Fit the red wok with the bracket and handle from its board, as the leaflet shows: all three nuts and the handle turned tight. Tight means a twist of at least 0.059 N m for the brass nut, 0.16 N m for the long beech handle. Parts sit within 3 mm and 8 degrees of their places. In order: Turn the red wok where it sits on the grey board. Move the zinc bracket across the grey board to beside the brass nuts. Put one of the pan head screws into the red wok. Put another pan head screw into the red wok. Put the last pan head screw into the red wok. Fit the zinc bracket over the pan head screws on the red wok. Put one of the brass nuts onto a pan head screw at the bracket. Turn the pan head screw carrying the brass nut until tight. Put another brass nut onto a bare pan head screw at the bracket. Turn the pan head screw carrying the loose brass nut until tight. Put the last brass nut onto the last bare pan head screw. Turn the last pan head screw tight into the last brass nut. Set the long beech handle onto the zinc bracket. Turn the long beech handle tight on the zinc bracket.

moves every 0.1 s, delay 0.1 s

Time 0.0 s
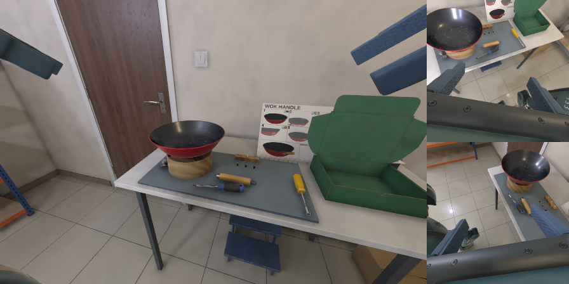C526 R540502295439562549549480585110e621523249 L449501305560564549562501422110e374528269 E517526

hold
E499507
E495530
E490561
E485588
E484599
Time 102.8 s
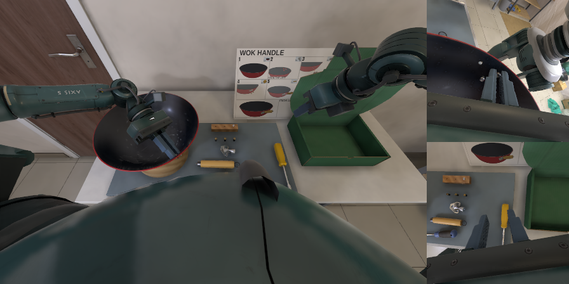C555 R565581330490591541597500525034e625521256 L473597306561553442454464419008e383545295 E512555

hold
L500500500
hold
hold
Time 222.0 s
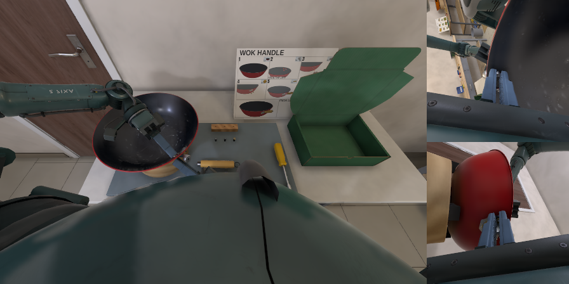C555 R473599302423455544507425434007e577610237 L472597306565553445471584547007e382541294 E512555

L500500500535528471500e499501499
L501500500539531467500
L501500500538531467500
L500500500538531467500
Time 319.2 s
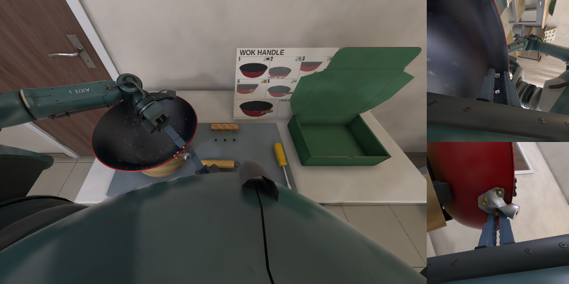C555 R481597313449441563521421443007e568613234 L478597314565553446535416459013e386552297 E512555

L500500500461469532500
L500500500461469532500
L500500500461469533500e500489503
L499500500462469532500
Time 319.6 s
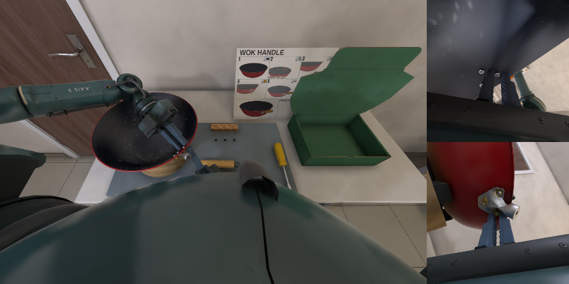C555 R481597313449441563521421443007e568613234 L478597314566553446574440531013e386549298 E512555

L500500500461469532500
L500500500460469532500
L500500500461469532500
L500500500461469533500
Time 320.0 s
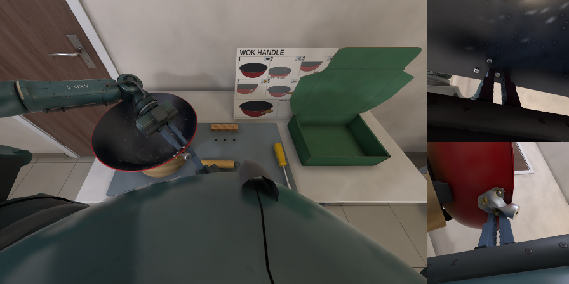C555 R481597313449441563521421443007e568613234 L478596314566552446560508580013e386545299 E512555

L500500500461469533500
L500500500461469533500
L500500500461469532500
L500500500463470530500e502491503
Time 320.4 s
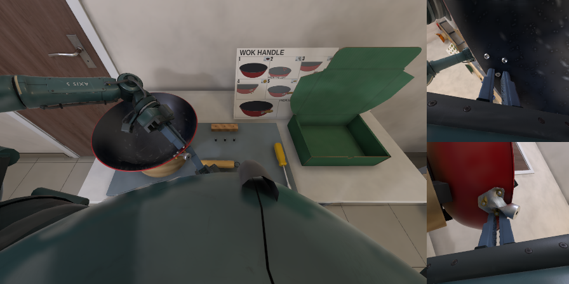C555 R481597313449441563521421443007e568613234 L478596314565553446502570571013e387543300 E512555

L500500500477481519500
L500500500492493507500
hold
hold
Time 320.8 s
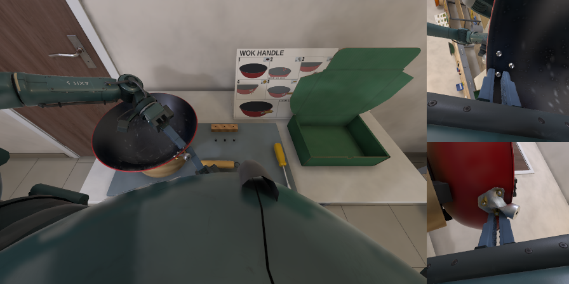C555 R481598313449441563521421443007e568613234 L478597314566553446471584546013e387540301 E512555

hold
L500501499
L500501499500499500500
L501501499
L501501499500499500500
L501501499500498500500
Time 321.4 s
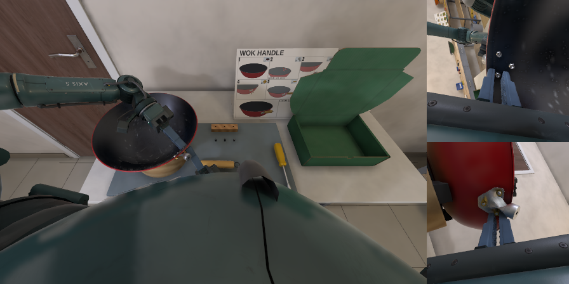C555 R481598313449441563521421443007e568613234 L478597314566553447470584546013e387541300 E512555

L500501499
L501502499500499500500
R500500500 L500500500
hold
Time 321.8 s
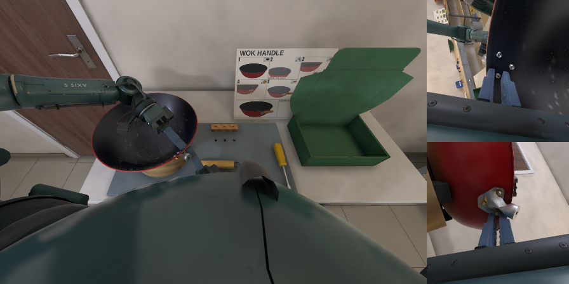C555 R481598313449441563521421443007e568613234 L478597313567553448469583546013e386541300 E512555

hold
hold
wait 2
L500500501500499500500
L499500501499498500500
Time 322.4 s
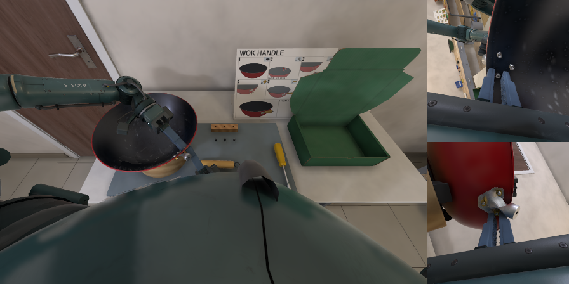C555 R481598312449441563521420443007e568613234 L478597313567553448469584546013e386541300 E512555

hold
L500500500500499500487
hold
hold
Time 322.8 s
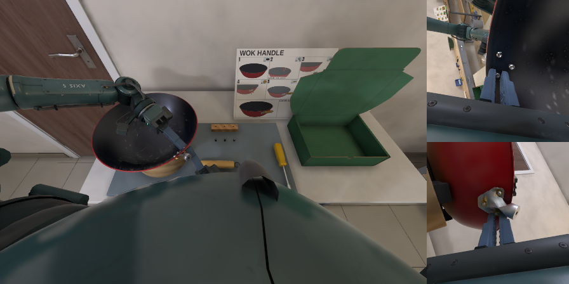C555 R481598312449441563521420443007e568613234 L478597314568553449468584544008e386541299 E512555

hold
L500500500503502498500
L500500500517513487500
L500500500532525476500
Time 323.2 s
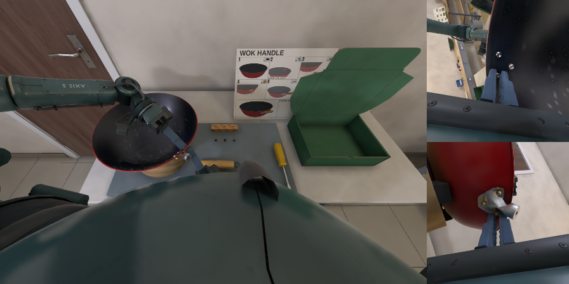C555 R481598312449441563521420443007e568613234 L478597314568553450473583550008e386541299 E512555

L500500500539530471500
L500500500540531470500
L500500500541531470500
L501500500541531469500
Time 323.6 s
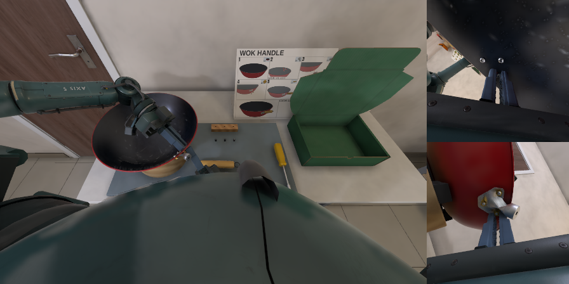C555 R481598312449441563521420443007e568613234 L478597314568553449532541585008e385544298 E512555

L501500500541531469500
L500500500541531470500e499504498
L500500500542531469500
L501500500541531469500
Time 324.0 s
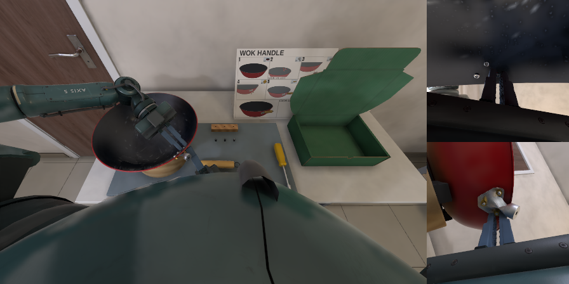C555 R481598312449441563521421443007e568613234 L478597314568553449571468562008e385547297 E512555

L501500500541531470500
L501499500541531470500
L500499500541531469500
L500500500541531469500e500505498
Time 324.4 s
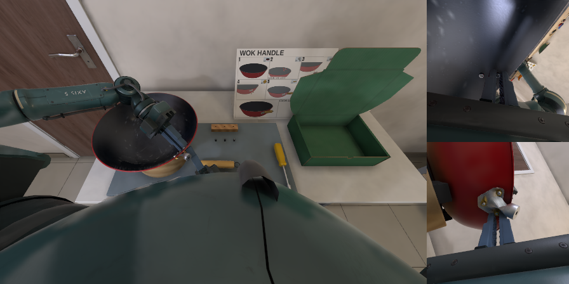C555 R481598312449441563521421443007e568613234 L478597314568553449558419492008e385550296 E512555

L500500500540531470500
L500500500540531470500
L500500500541531469500
L500500500541531469500
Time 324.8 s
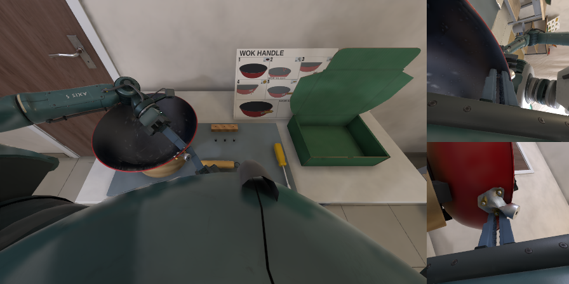C555 R481598313449441563521421443007e568613234 L478597314568553449502429429008e384553295 E512555

L500500500541531470500e500503499
L500500500541531470500
L500500500541531470500
L500500500542531469500
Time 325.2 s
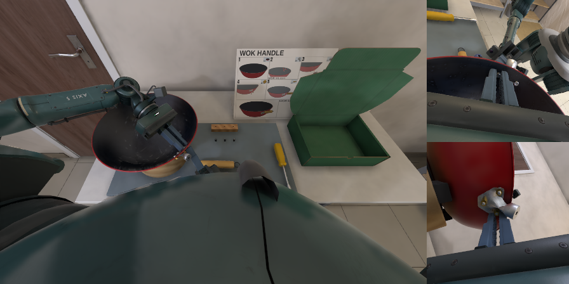C555 R481598313449441563521420443007e568613234 L478597314568553449445491417008e384555294 E512555

L500500500542531469500
L500500500541531470500
L500500500541531470500e501505499
L501500500538529472500
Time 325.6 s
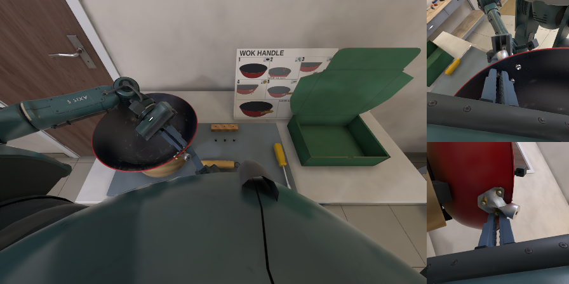C555 R481598313449441563521420443007e568613234 L478597314568553449428560465008e385558293 E512555

L501500500525519482500
L501499500509507493500
hold
hold
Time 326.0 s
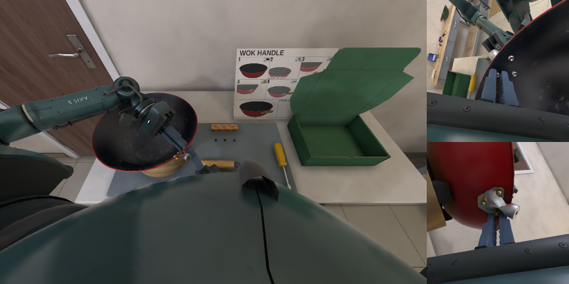C555 R481598313449441563521420443007e568613234 L478597313568553449440580502008e385559292 E512555

R500500500497497502500
R500501500494495505500
R499501500492493507500
R499501500490491509500
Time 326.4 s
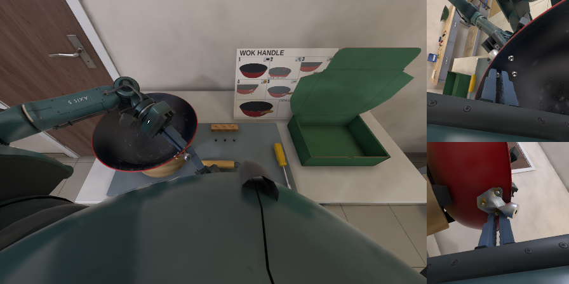C555 R481598313449443564527419449007e569613234 L478597313568553449440580502008e385559292 E512555

R499501500489490509500
R499501500489490509500
R499501500489490509500
R499501500489490510500
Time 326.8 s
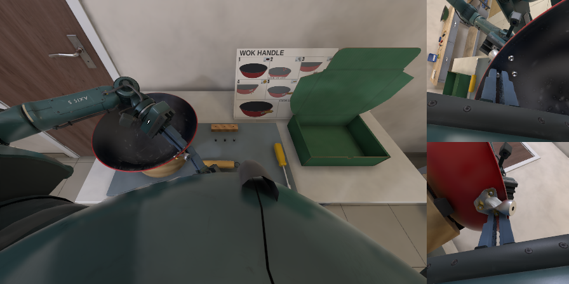C555 R481598313447446566544416467007e571612235 L478597313568553449440580502008e385559292 E512555

R499501500489490510500
R499501500489490510500
R499501500489490509500
R499501500489491509500
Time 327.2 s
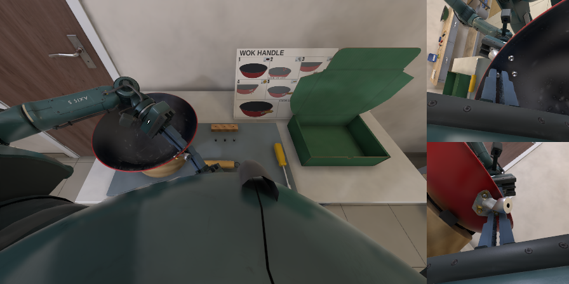C555 R481599313445450567559420489007e573612236 L478597313568553449440580502008e385559292 E512555

R499500500489491510500
R499500500489490510500
R499500500489490509500
R499500500489491509500
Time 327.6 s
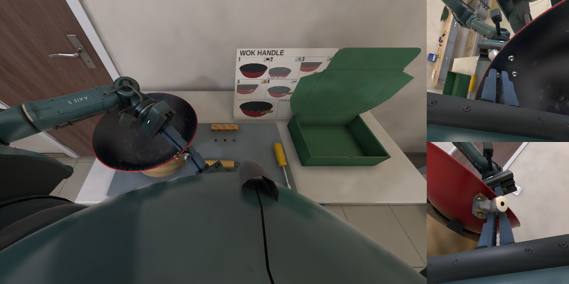C555 R480599313442454567569429511007e576611238 L478597314568553449440580502008e385559292 E512555

R499500500491493508500
R499500500493494507500
R500500500496497504500
hold
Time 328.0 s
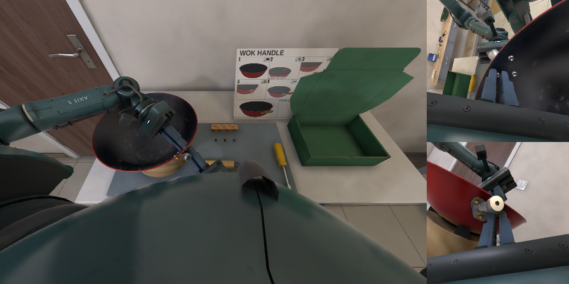C555 R480599313439456566574438527007e578609240 L478597314568553449439580502008e385559292 E512555

R500499500500500501500
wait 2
R500499500500500501510 L500500500
R500499500500500501505
hold
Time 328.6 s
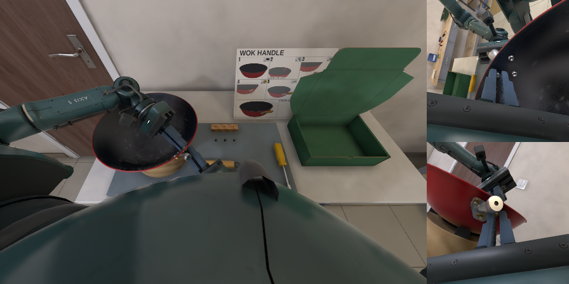C555 R480599313440456566574439527013e578609241 L478597314568553449439580502008e385559292 E512555

hold
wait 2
R499500500507506494500
R500499500515513487500
R500498500520517483500
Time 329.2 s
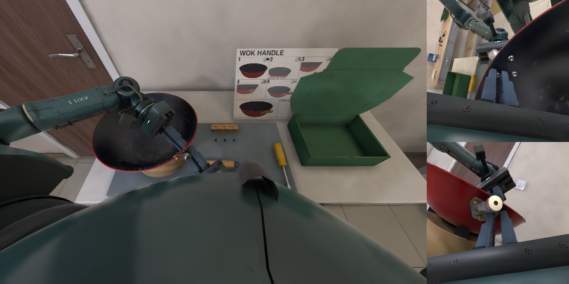C555 R480599313440455567573436522012e578610240 L478597314568553449440580502008e385559292 E512555

R501498500522518482500
R501499500523519482500
R501498500523519481500
R501498500522519481500
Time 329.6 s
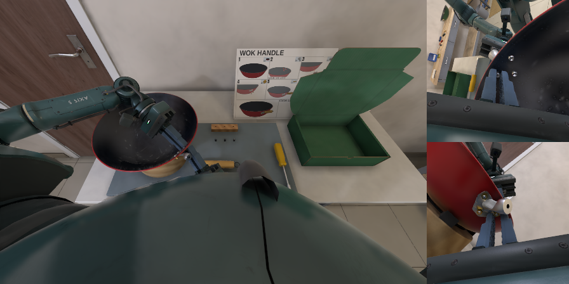C555 R481598313446448566555418481012e572612236 L478597314568553449440580502008e385559292 E512555

R501498499521518483500
R501499500516513488500
R500499500509508492500
R500500500504504496500
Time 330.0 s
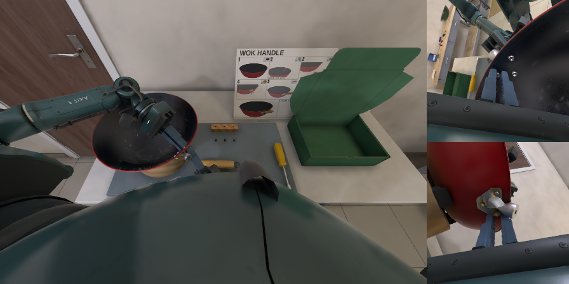C555 R481598313449442563526419447012e568613234 L478597314568553449440580502008e385559292 E512555

R499500499501501499488
hold
hold
hold
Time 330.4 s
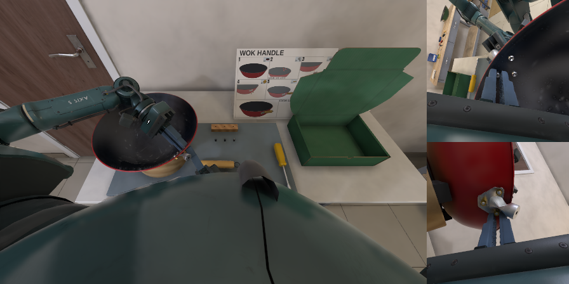C555 R481598313449441563521421443007e568613233 L478597314568553449440580502008e385559292 E512555

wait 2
R499501500497497503500
R499501500493494505500
R499501500490492508500
R499501500488490509500
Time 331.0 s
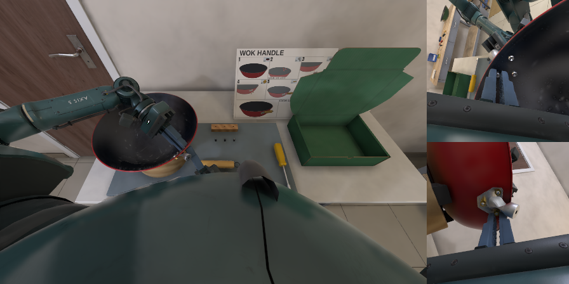C555 R481598313449442564526419447007e568613233 L478597314568553449440580502008e385559292 E512555

R499501500488489510500
R499501500488489511500
R499501500488489511500
R499501500488489510500
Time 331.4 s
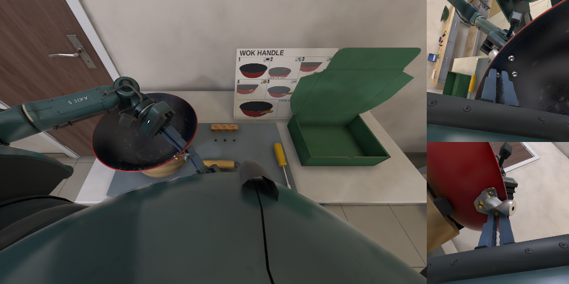C555 R481598313448446566544416467007e570612234 L478597314568553449440580502008e385559292 E512555

R499501500488489510500
R499501500488489510500
R499501500488490510500
R499501500488490510500
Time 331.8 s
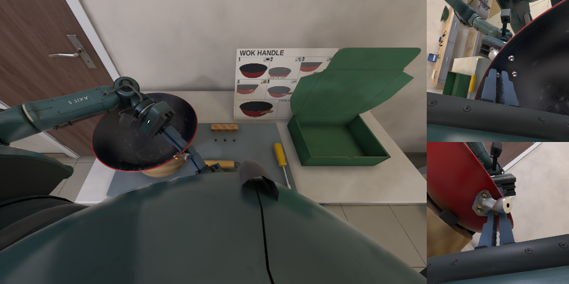C555 R481599313445450567559420490007e573612236 L478597314568553449440580502008e385559292 E512555

R499500500489491509500
R499500500492493507500
R500500500496496504500
hold
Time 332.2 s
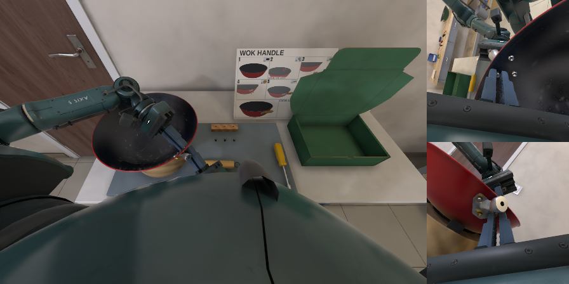C555 R480599313442454567569428510007e576611238 L478597314568553449440580502008e385559292 E512555

hold
R500499500500500500510
R500499500500500500505
hold
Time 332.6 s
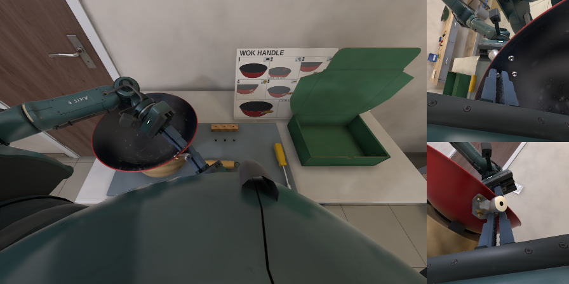C555 R480599313442454567569429512009e576611238 L478597314568553449440580502008e385559292 E512555

R499500500
hold
hold
R503500501 L500500500500500500510
R509500500 L500499500500500500506
